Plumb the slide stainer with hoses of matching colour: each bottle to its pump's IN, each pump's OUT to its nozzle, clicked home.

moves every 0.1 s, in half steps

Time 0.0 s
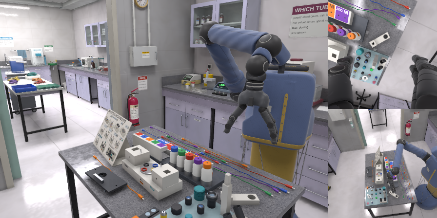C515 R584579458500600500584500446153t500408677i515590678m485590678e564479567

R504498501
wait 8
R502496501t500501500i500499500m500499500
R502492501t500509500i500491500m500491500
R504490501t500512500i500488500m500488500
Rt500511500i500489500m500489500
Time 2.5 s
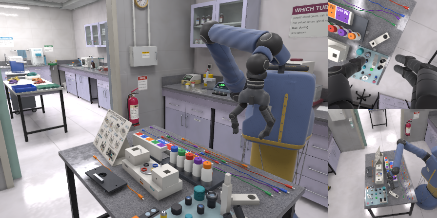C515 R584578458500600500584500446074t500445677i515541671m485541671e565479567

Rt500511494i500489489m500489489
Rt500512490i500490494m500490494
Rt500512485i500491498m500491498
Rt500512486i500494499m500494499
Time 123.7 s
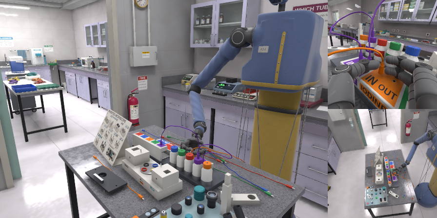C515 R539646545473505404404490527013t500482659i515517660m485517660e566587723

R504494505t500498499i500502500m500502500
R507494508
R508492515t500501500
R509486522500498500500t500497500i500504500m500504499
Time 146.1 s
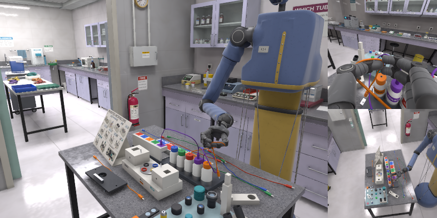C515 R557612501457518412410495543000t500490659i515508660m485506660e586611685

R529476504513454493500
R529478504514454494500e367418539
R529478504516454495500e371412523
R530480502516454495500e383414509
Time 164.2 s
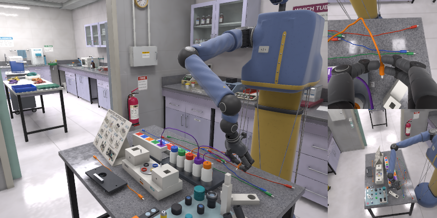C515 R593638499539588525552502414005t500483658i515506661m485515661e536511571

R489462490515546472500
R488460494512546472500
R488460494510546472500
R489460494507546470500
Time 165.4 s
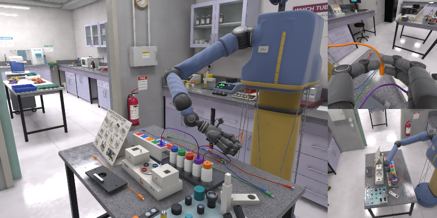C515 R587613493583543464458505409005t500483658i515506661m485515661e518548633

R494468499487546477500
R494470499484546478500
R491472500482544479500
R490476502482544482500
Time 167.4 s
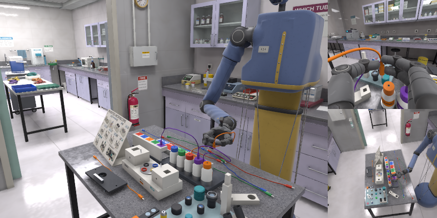C515 R557610497449505414415508552005t500483658i515506661m485515661e590614679

R472540506500550500500
R480538503503542499500
R487530502503532499500
R493522501500520500500
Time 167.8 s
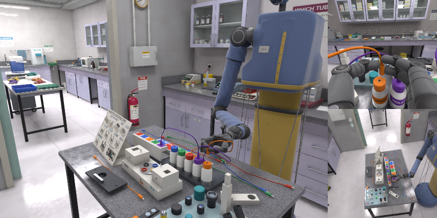C515 R551617498426505433433508574005t500483658i515506661m485515661e609621665

R498514499500512500500
R501506498m500493497
Rt500505498i500495497m500494497
hold
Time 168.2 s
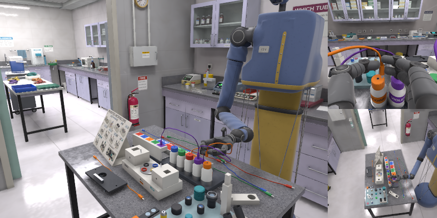C515 R550620498423504436437508577005t500483658i515506661m485515661e613621662

hold
hold
hold
R506500492
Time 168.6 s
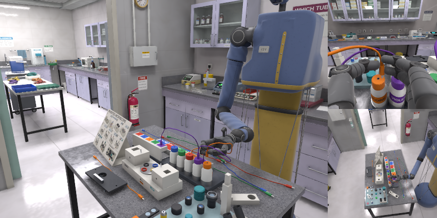C515 R550620498423505437437508577005t500483658i515506661m485515661e613621661

R510502485
R510504485
R506506489
R503504495
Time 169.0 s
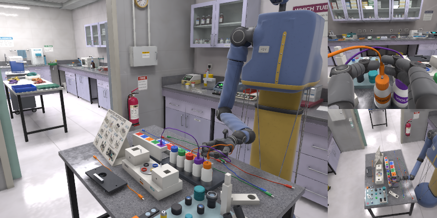C515 R551621495423505437437508577005t500483658i515506661m485515661e615622659

R502502496
R501502498e494498495
R499502497e491498495
R499502497e496498495
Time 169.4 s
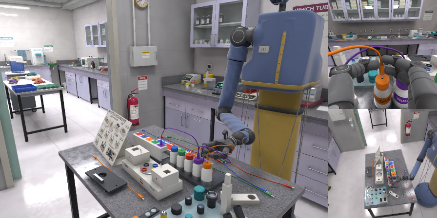C515 R551622494423505437437508577005t500483658i515506661m485515661e614621658

R501502498e497500496
R501502498e497500496
R501502498e497500496
Re499500497
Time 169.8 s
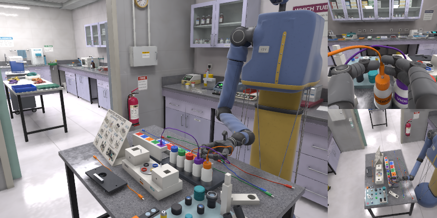C515 R550623494423505437437508577005t500483658i515506661m485515661e614621657

hold
hold
R504502505t500508496i500492495m500492496
R508506506t500509496i500491495m500491496
R510508507
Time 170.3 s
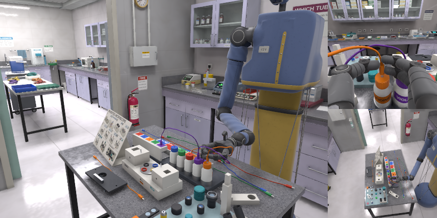C515 R551624495423504436437508577005t500483658i515505660m485514661e614621658

R508510506t500511494i500490494m500490494
R506508505t500513493i500490494m500488493
Rt500514492i500489493m500487492
Ri500489494
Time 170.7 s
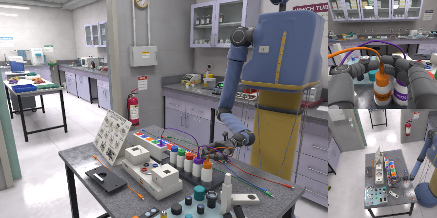C515 R551624495423504436437508577004t500483658i515505660m485514661e615622659

hold
hold
R504510502
R505516503
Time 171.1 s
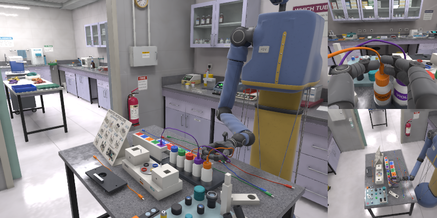C515 R551625495423504436437508577004t500483658i515504660m485513661e615622659

R505522503
R504526505
R504526505
hold
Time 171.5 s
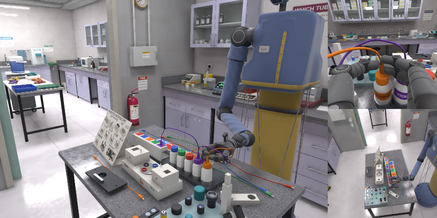C515 R551626495423504436437509577004t500483658i515504660m485513661e615622658

hold
R506524505
R506514505e497500505
R504504505e495498504
R504502505e498500504
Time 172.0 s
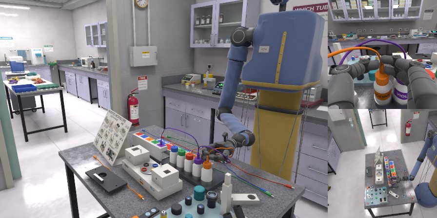C515 R551625495423505436437508577004t500483658i515504660m485513661e615622658

Re501500503
R505504503500500500500
R505504503
Rm500488493
R504500502t500510495i500495496m500492495
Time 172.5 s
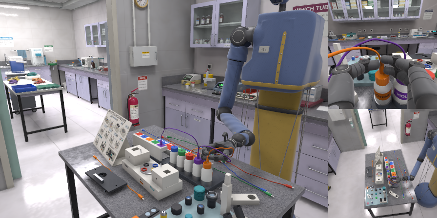C515 R551625495423504436437509577004t500483658i515504660m485513661e615622659

R503498499t500504498i500505499m500499497
Rt500499500i500512500m500503498
R504496502t500498500i500513500m500504498
Ri500511500
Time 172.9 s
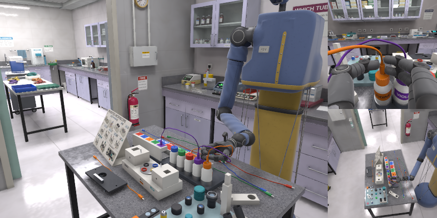C515 R551625495423505437437508577011t500482658i515514660m485516660e615622659

R504496502t500498500i500505500
R507494504i500501500
R511494506
R515494510t500500501i500499500
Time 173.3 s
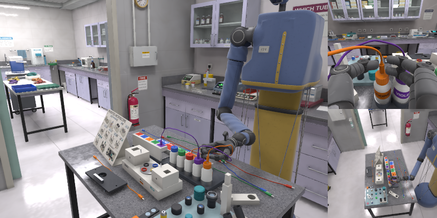C515 R552625496423505437437508577016t500480658i515518660m485518660e615622659

R520494517t500496500i500504500m500504500
R521492538t500494500i500506500m500506500e502500535
R521490563t500494500e499500558
R522490584e502498578
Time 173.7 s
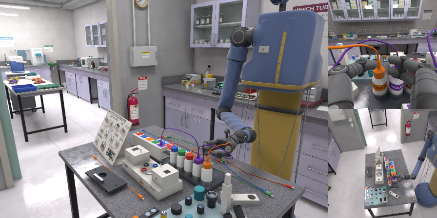C515 R556623504423505437437508577025t500475659i515523660m485523660e616622668

R525486594e506494589
R527484600e504488592
R528482598e504486592
R526480597e504484592
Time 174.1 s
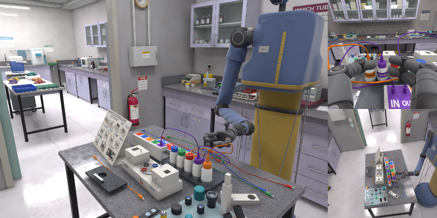C515 R561620525423505436437508577028t500474659i515524660m485524660e617620688

R524476596e505480590
R526472597e505474590
R526470597e505472590
R525466594e503468590
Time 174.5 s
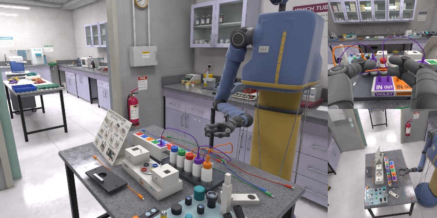C515 R567615547423506436437508577028t500474659i515524660m485524660e618614708

R525462592499502502500e502466587
R524456589e501462584
R525450587e502460582
R522440584e501458580
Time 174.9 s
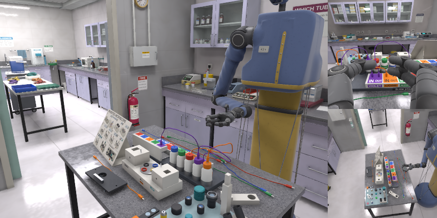C515 R571606567423506436437508577028t500474659i515524660m485524660e619606727

R521434576e501460572
R520426566
R516420556
R512428538
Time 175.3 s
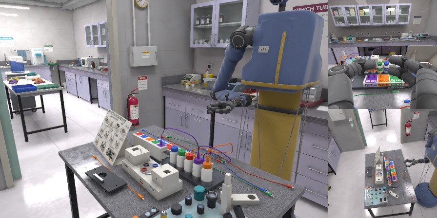C515 R575591582423506437437508577028t500474659i515524660m485524660e620598741

R506442523
R502466510
R502488501
hold
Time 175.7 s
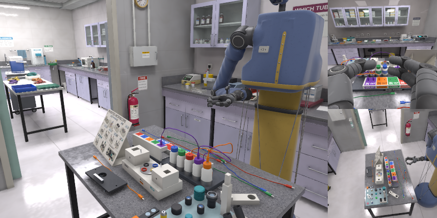C515 R576583585423505437437508577028t500474659i515524660m485524660e621597743

hold
hold
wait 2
R502500496
hold
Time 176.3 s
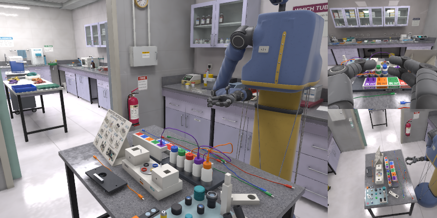C515 R576583585423505437437508578028t500474659i515524660m485524660e621597743

hold
hold
B504500500
B514501499
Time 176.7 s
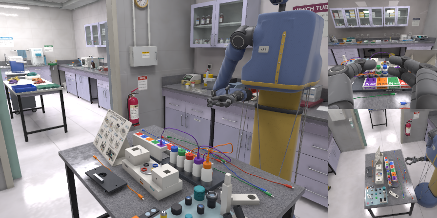C515 R576583584423505437437508578028t500474659i515524660m485524660e621597742

B528503499
B541504500
B548505500
B548505499
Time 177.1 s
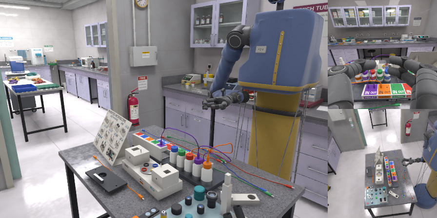C515 R564583569422505437438508578028t500474659i515524660m485524660e611598729

B541505499
B531503500
B516502500
hold
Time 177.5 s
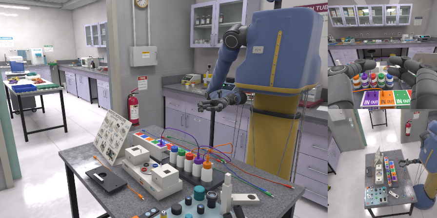C515 R557583561422505437438508578028t500474659i515524660m485524660e604597719

hold
hold
hold
R498504486500508500500t500499500i500501500m500501500
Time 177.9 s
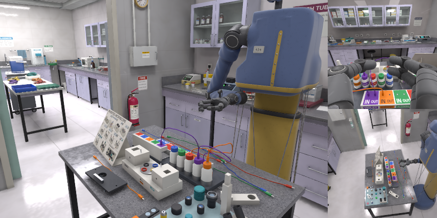C515 R558583561422505438438508578028t500474659i515524660m485524660e604597719

R501506476502514501500t500491501i500509500m500510500
R501512455502512501500t500487505i500518511m500518511
R497516440t500482515i500516516m500516516
R487522430503486499500t500486516
